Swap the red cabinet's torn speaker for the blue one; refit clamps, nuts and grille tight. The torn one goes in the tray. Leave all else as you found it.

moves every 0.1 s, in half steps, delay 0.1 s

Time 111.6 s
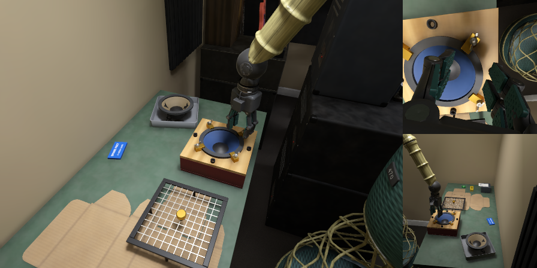C541 R530619401500600501576501435056e587461370

R424502390498438499500e480514508
R425504391497438500500e475516512
R424504390497436500500e470522515
R424504390497436500500e463528518
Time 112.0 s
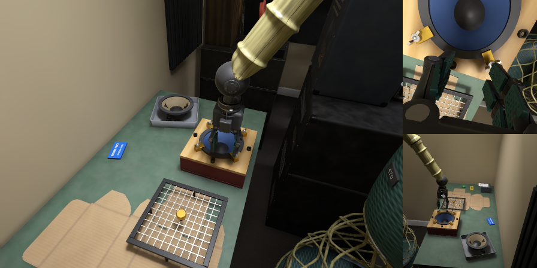C541 R514620378501600501597500477056e584464369

R424504390497436500500e458532522
R427504392499438502500e456536513
R425506391499438502500e451546521
R428506393497440500500e448550518
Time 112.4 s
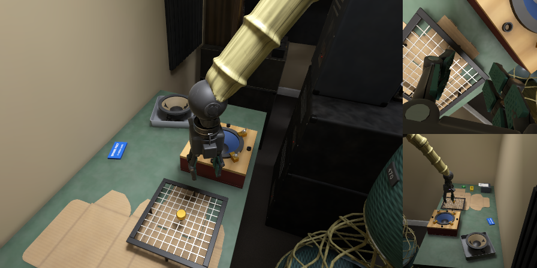C541 R498620354500600501597499524056e575470371

R437504412497450500500e453544504
R452502429499460502500e463536493
R468502448499470502500e475526494
R480502469499482502500
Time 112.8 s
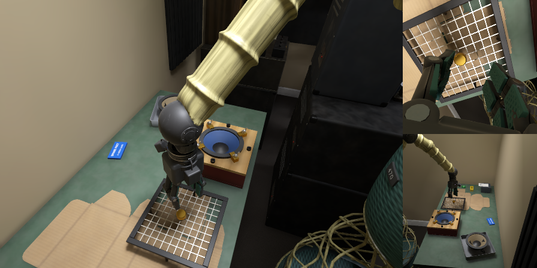C541 R485621336500600501583499556056e565480372

R491500489
hold
R500498500500500500500
hold
